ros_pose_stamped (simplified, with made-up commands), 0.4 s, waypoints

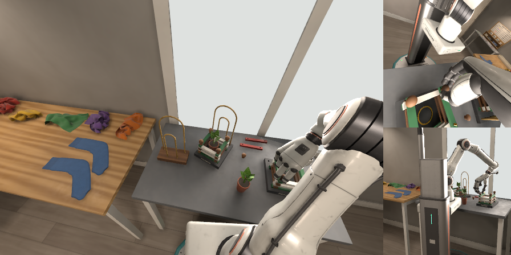R 381 -254 146, -1 1 -100, -54 84 1, 19, tips 22 48 176, 35 87 178, 8 91 178, -14 60 79, -31 59 72. Base. Camera 22 159 792, 71 3 -70, 4 -100 0
pose: {position: {x: 0.3808, y: -0.2544, z: 0.1457}, orientation: {x: 0.281, y: -0.960, z: -0.005, w: 0.002}}
gripper: {position: 0.0195}
thumb: {thumb_x: 0.0219, thumb_y: 0.0484, thumb_z: 0.1763}
index: {index_x: 0.0345, index_y: 0.0868, index_z: 0.1779}
middle: {middle_x: 0.0082, middle_y: 0.0915, middle_z: 0.1781}
ring: {ring_x: -0.0142, ring_y: 0.0596, ring_z: 0.0794}
little: {little_x: -0.0312, little_y: 0.0593, little_z: 0.0722}
base: {forward: 0.0000, left: 0.0000, turn_left: 0.000}

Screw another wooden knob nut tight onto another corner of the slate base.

pose: {position: {x: 0.3837, y: -0.2547, z: 0.1451}, orientation: {x: 0.532, y: -0.847, z: -0.003, w: 0.001}}
gripper: {position: 0.0270}
thumb: {thumb_x: 0.0219, thumb_y: 0.0443, thumb_z: 0.1763}
index: {index_x: 0.0345, index_y: 0.0908, index_z: 0.1779}
middle: {middle_x: 0.0082, middle_y: 0.0955, middle_z: 0.1781}
ring: {ring_x: -0.0142, ring_y: 0.0596, ring_z: 0.0804}
little: {little_x: -0.0312, little_y: 0.0593, little_z: 0.0732}
base: {forward: 0.0001, left: 0.0000, turn_left: 0.000}
